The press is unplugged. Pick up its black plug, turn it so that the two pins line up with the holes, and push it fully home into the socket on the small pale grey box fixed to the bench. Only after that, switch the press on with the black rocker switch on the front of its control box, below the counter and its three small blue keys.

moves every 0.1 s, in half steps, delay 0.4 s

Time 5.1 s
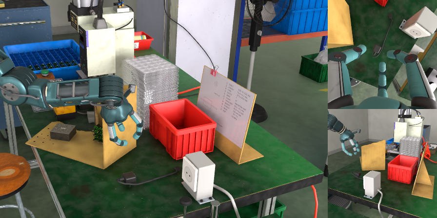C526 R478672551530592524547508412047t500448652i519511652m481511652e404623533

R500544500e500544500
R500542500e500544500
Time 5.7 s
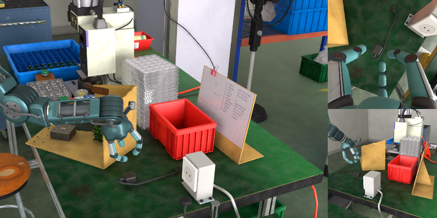C526 R478686551530592524547508412047t500448652i519511652m481511652e404637533

R500538500e500544500
R500528500e500540500
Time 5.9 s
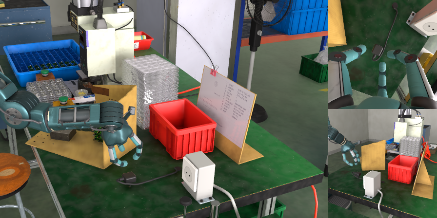C526 R478690551530592524547508412047t500448652i519511652m481511652e404641533

R500514500e500524500
R501504502
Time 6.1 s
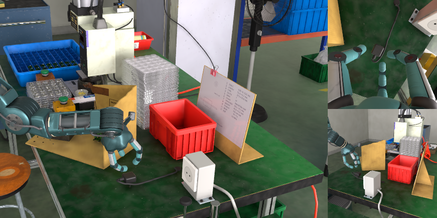C526 R478695551530592524547508412047t500448652i519511652m481511652e404646533

hold
R498502501
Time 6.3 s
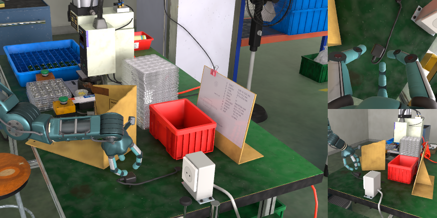C526 R478699551530592524547508412047t500448652i519511652m481511652e404651533

hold
hold
